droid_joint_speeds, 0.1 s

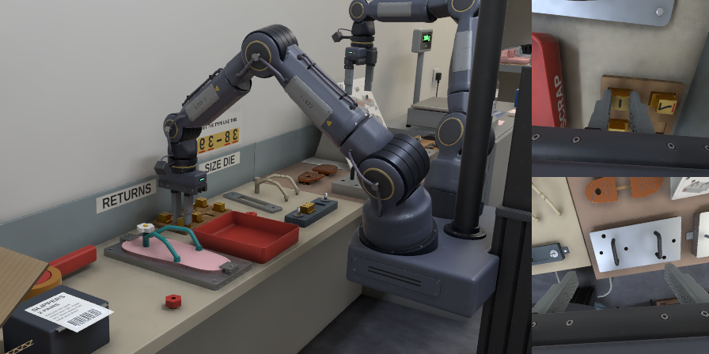R joints 18 13 13 79 -23 87 -5, 443 -364 1102, 0 0 -100, 0 -100 0, 110. L joints -4 51 -14 77 -12 52 98, 569 249 832, 0 1 -100, 100 9 0, 21. Torso joints 490. Camera -426 1311 1351, 56 -78 -27, -81 -59 4

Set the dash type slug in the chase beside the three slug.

[0.00, -0.01, 0.00, 0.01, 0.00, 0.00, 0.00, 0.00, -0.04, -0.22, 0.02, 0.08, -0.01, 0.07, -0.09, 1.00, 0.001]
